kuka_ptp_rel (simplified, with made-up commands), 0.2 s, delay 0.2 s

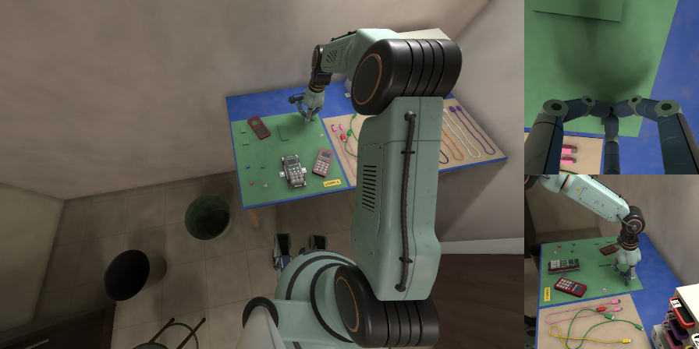R joints -4 43 71 1 57 13, 588 45 19, -1 2 -100, 98 -17 -2, 7, tips 0 -11 132, 10 6 133, -10 6 132. Torso joints 217. Base. Camera 36 213 619, 41 2 -91, 5 -100 0

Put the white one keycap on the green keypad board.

PTP_REL {A1 -1.49, A2 -5.71, A3 10.67, A4 1.78, A5 -2.97, A6 -4.67}
GRIP(0.0)
